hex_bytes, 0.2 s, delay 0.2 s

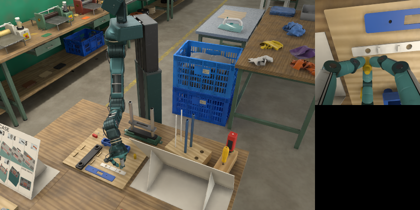R -222 1102 968, 0 100 0, -46 0 89, 11, tips 0 -14 152, 11 6 152, -13 8 152. Base. Camera 1166, -1 59 81, 100 2 0

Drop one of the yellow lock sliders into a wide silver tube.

7FF8047F6800800800FFF800800800800800800800800800800800800
